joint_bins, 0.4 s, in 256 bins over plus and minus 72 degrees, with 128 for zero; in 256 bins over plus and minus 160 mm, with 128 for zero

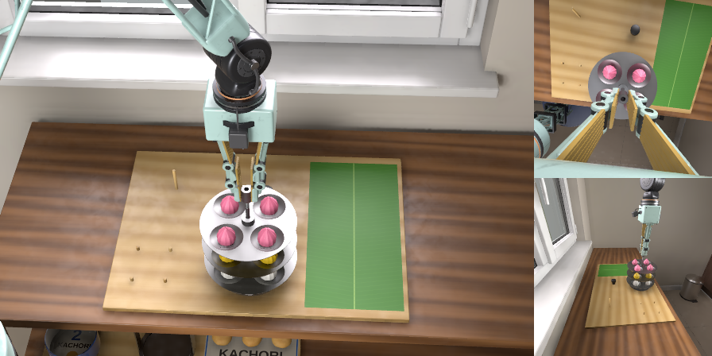R joints 52 30 122 0 28 -52, 414 -492 265, 0 0 -100, 1 -100 0, 18. Torso joints 228. Base. Camera -663 -647 1509, 66 7 -75, 8 -100 -2

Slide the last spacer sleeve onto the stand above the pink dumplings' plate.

128 128 128 128 127 128 15 128 128 128 128
